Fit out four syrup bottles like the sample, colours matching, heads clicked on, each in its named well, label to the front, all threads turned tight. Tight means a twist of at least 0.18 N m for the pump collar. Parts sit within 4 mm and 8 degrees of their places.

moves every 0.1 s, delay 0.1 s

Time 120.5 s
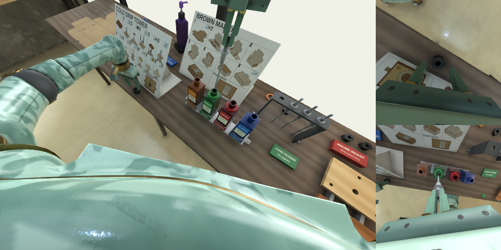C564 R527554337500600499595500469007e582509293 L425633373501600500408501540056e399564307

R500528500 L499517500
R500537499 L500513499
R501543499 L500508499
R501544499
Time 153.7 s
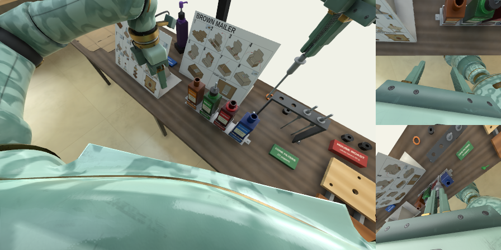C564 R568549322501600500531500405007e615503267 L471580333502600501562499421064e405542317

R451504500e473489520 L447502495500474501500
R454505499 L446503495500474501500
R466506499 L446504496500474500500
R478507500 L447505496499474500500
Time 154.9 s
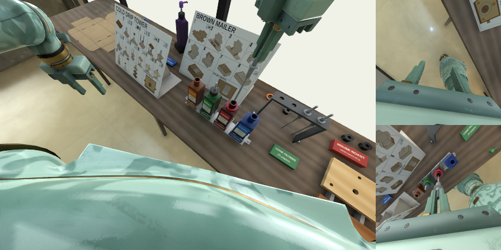C564 R543553322500600500531500405007e600498278 L412591328501600501600499500064e366534271

hold
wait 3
R501500499 L501500499
hold
L501499499
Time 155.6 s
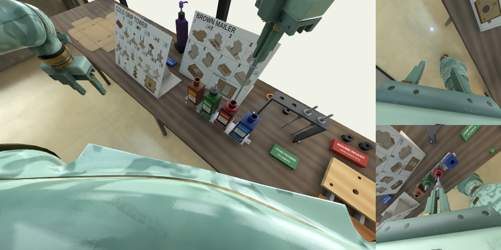C564 R544553322500600500531500405007e601498278 L413591328501600501600499500064e366534272

hold
hold
R500505500 L500500500
R500513500
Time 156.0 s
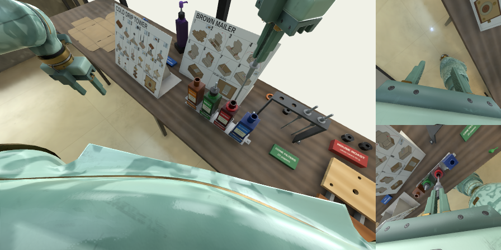C564 R544553322500600500531500405007e601498278 L413591328501600501600499500064e366534272

R500521499
R500528499
R500537500
R500543500
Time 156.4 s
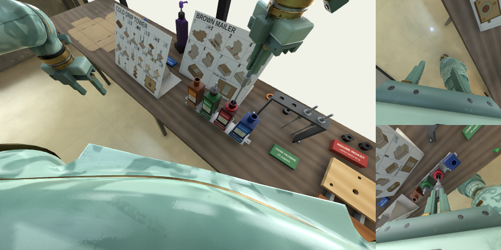C564 R544564322501600500531500405007e602504280 L413591328501600501600499500064e366534272

R500544499
R500540499
R501529499
R500519499
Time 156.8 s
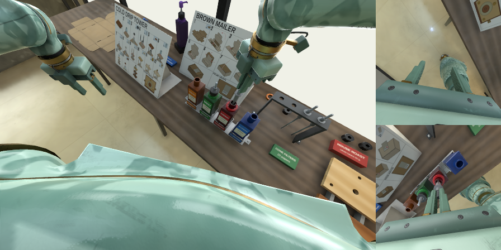C564 R544583322501600499531499405007e603515284 L413591328501600501600499500064e366534272

R500510499
hold
hold
hold
R500510500
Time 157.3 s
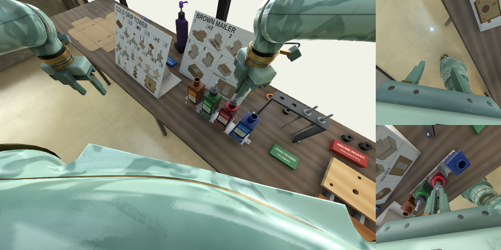C564 R544586322501600500531500405007e604518284 L413591328501600501600499500064e366534272

R500519500
R500518500
R500512499
R500506499
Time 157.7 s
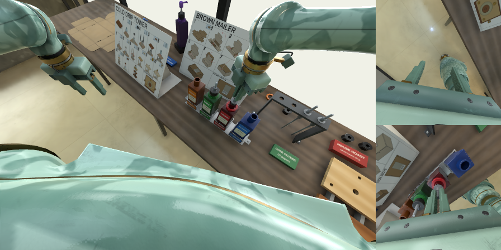C564 R544593322501600500531499405007e604522285 L413591328501600501600499500064e366534272

R500501499500500500515
R500501500
hold
hold
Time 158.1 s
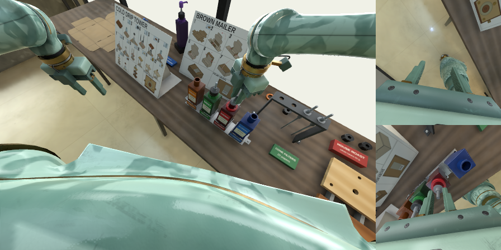C564 R544594322501600499531499405022e604524286 L413591328501600501600499500064e366534272

R500497499
R501489499
R504481500
R509481500
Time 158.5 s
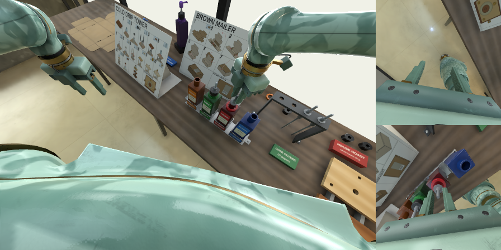C564 R544591322501600500531499405022e604521285 L413591328501600501600499500064e366534272

R516485501
R529490502500502500500
R541493503500505500540
R547496503500509500540
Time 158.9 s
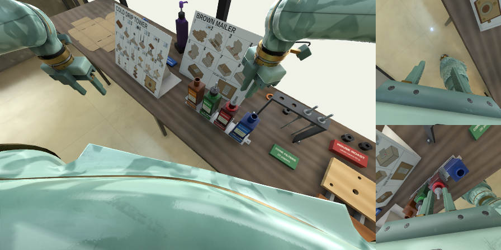C564 R552586323500600500530500405022e609519281 L413591328501600501600499500064e367534272

R549499504500514500521
R549500504500516500500
R550500504500515500500
R550500503500511499500
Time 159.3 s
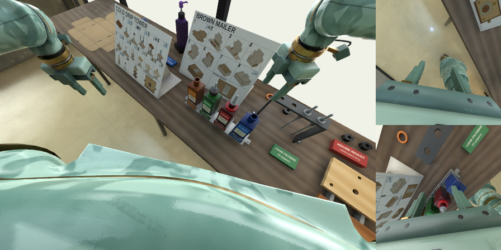C564 R573585325500600500511500401064e619520270 L413591328501600501600499500064e366534272

R548500503500506499500e513501481
R540499503
R531499502500501500500
R516500501
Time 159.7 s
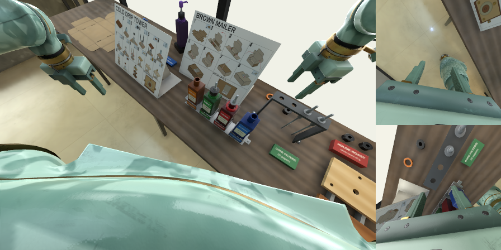C564 R593584326500600500500500400064e625521262 L413591328501600501600499500064e366534272

hold
R500499500
hold
B500500501
